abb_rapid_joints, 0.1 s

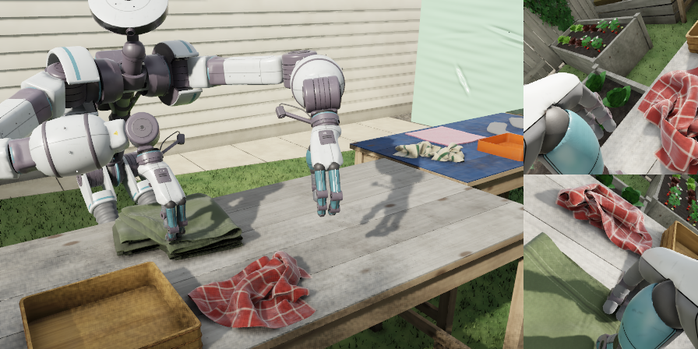R joints 98 54 -71 124 52 -89 74, 657 -176 870, -17 4 -99, 97 -14 -17, 30, tips 21 33 153, 30 83 155, 6 83 154. L joints 126 27 -95 69 88 -52 11, 964 47 975, 0 0 -100, -84 54 0, 57, tips 21 -19 153, 30 -96 155, 6 -97 154. Torso joints 370. Base. Camera 1640 -670 1383, -74 59 -33, 63 77 -2
T_ROB_R: MoveAbsJ [98.1,53.9,-70.7,123.6,52.4,-89.3,73.8], vmax, fine, tool0;
T_ROB_R: g_MoveTo 29.5;
T_ROB_R: Set_thumb [20.9,33.2,153.0];
T_ROB_R: Set_index [29.6,83.1,154.5];
T_ROB_R: Set_middle [5.7,83.2,154.4];
T_ROB_L: MoveAbsJ [126.0,26.8,-94.6,68.8,88.1,-52.4,11.1], vmax, fine, tool0;
T_ROB_L: g_MoveTo 56.6;
T_ROB_L: Set_thumb [21.3,-19.5,153.1];
T_ROB_L: Set_index [29.9,-96.4,154.6];
T_ROB_L: Set_middle [5.9,-96.6,154.1];
Set_torso [370.3];
Set_base [0.0,0.0,0.0];

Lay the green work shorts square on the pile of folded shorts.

T_ROB_R: MoveAbsJ [97.9,53.9,-70.8,123.6,52.2,-89.2,73.9], vmax, fine, tool0;
T_ROB_R: g_MoveTo 29.7;
T_ROB_R: Set_thumb [20.5,32.7,153.1];
T_ROB_R: Set_index [29.6,82.8,155.2];
T_ROB_R: Set_middle [5.7,83.0,154.1];
T_ROB_L: MoveAbsJ [126.0,26.9,-94.6,68.9,88.0,-52.3,11.2], vmax, fine, tool0;
T_ROB_L: g_MoveTo 56.7;
T_ROB_L: Set_thumb [21.4,-19.5,153.1];
T_ROB_L: Set_index [30.0,-96.9,154.7];
T_ROB_L: Set_middle [6.0,-97.2,154.0];
Set_base [0.1,0.0,0.0];
